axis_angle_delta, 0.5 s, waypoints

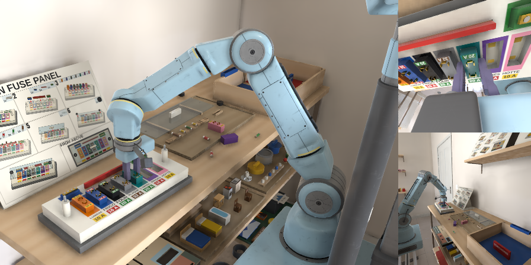R 493 260 69, 1 0 -100, -6 -100 0, 23. Base. Camera -158 892 677, 50 -73 -47, -81 -59 5

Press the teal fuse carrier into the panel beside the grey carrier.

position: 0.0 0.0 -1.1; rotation: 0.38 0.91 0.15 0.3; gripper: 0.0
base: 0.0 0.0 0.0
